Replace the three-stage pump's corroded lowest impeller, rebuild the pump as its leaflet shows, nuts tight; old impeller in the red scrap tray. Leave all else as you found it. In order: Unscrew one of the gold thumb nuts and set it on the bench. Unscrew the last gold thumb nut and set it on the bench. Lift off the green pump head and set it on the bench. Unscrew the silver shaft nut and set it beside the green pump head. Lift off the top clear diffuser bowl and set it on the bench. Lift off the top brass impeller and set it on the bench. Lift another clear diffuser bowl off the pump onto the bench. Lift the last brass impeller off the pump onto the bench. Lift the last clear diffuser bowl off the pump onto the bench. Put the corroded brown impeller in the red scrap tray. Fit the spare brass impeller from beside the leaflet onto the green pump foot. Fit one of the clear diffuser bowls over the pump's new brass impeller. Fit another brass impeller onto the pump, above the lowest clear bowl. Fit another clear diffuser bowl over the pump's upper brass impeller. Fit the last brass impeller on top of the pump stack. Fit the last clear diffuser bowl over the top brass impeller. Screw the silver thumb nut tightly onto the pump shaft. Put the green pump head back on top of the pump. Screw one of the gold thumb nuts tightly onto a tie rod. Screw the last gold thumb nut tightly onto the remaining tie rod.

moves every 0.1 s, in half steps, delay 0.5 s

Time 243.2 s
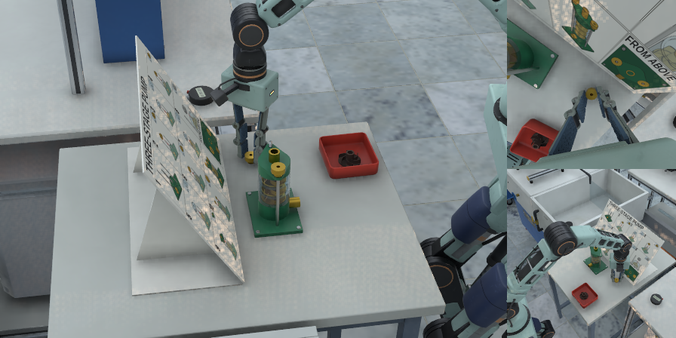C538 R494758587500600501414499551024e567639592

R505400488499416498500
R508400477499416498500
R511406466500414500500
R515426446500416500500
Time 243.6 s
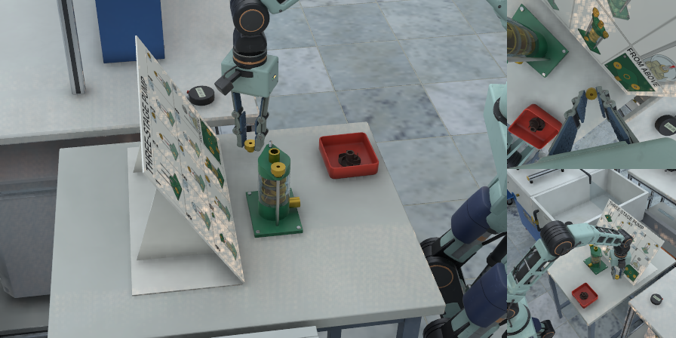C538 R494745586500600501403500522024e572635594

R520446429499418498500
R525474417501420497500
R526498415500422500500
R522516428500434500500
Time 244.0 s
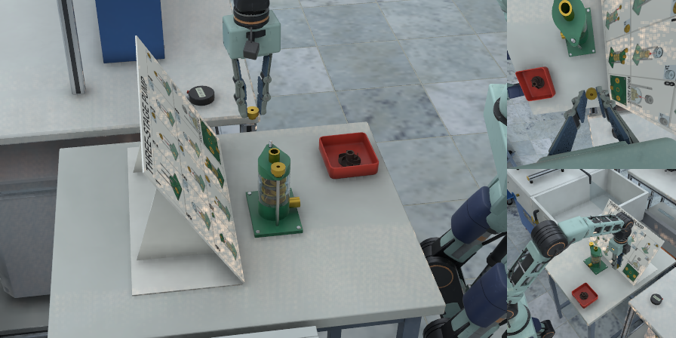C538 R495724581499600500409500459024e579629596

R516522447497450499500
R509524470497468499500
R503520489498484501500
R502510499500494500500
